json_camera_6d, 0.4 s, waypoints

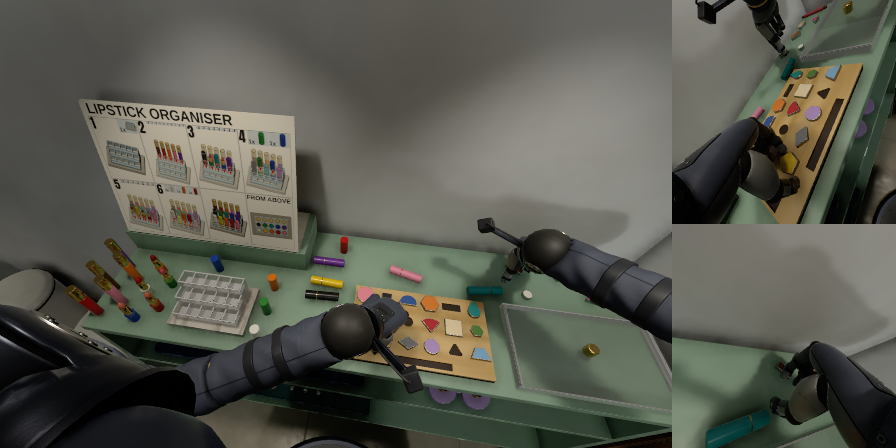R 397 107 705, -1 67 75, 64 -57 52, 17, tips 15 25 124, 15 69 126, 6 44 74, -10 40 66, -21 39 59. L 98 228 614, 0 67 75, -69 54 -48, 24, tips 15 -20 124, 15 -74 125, 6 -44 74, -10 -40 66, -22 -39 59. Base. Camera 643, 0 -66 -75
{"right": {"position": [0.397, 0.107, 0.705], "rotation": [-0.768, -0.482, 0.421, 0.640, -0.569, 0.517], "gripper": 0.017, "thumb": [0.015, 0.025, 0.124], "index": [0.015, 0.069, 0.126], "middle": [0.006, 0.044, 0.074], "ring": [-0.010, 0.040, 0.066], "little": [-0.021, 0.039, 0.059]}, "left": {"position": [0.098, 0.228, 0.614], "rotation": [0.725, 0.514, -0.458, -0.689, 0.542, -0.482], "gripper": 0.024, "thumb": [0.015, -0.020, 0.124], "index": [0.015, -0.074, 0.125], "middle": [0.006, -0.044, 0.074], "ring": [-0.010, -0.040, 0.066], "little": [-0.022, -0.039, 0.059]}, "base": [0.000, 0.000, 0.000]}

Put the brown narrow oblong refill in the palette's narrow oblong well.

{"right": {"position": [0.435, 0.093, 0.735], "rotation": [-0.681, -0.554, 0.478, 0.732, -0.511, 0.451], "gripper": 0.016, "thumb": [0.015, 0.025, 0.125], "index": [0.015, 0.069, 0.126], "middle": [0.006, 0.044, 0.074], "ring": [-0.010, 0.040, 0.065], "little": [-0.021, 0.039, 0.060]}, "left": {"position": [0.098, 0.229, 0.615], "rotation": [0.725, 0.514, -0.458, -0.689, 0.541, -0.483], "gripper": 0.024, "thumb": [0.015, -0.020, 0.124], "index": [0.015, -0.074, 0.125], "middle": [0.006, -0.044, 0.074], "ring": [-0.010, -0.040, 0.066], "little": [-0.021, -0.039, 0.059]}, "base": [0.000, 0.000, 0.001]}
